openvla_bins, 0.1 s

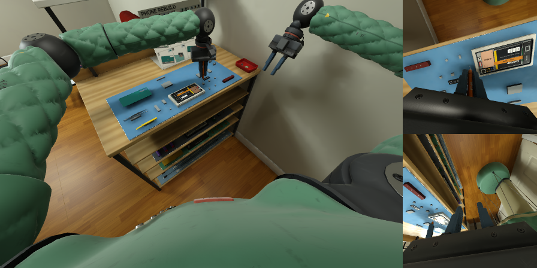R 305 -288 604, -39 74 55, 62 65 -44, 34. L 8 -312 689, 0 56 83, -98 15 -11, 12. Base. Camera 503, 0 -55 -83

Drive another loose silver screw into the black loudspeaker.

128 128 128 128 128 128 78 144 121 132 128 112 104 1 128 128 128
